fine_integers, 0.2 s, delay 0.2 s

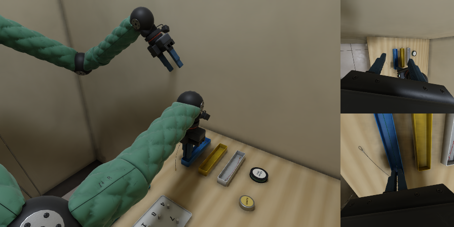R 824 -198 48, 0 0 -100, 55 -83 0, 5. L 852 23 315, 52 -28 -81, 26 -85 46, 60. Camera 565 -740 566, 29 82 -50, 94 -33 0
82391,-19768,4807,-30039,-9063,-48,509,85249,2302,31461,26033,5271,6710,6011

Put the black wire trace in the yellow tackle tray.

82257,-16801,7592,-28691,-10409,-2393,755,85241,2333,31466,26020,5263,6715,6011
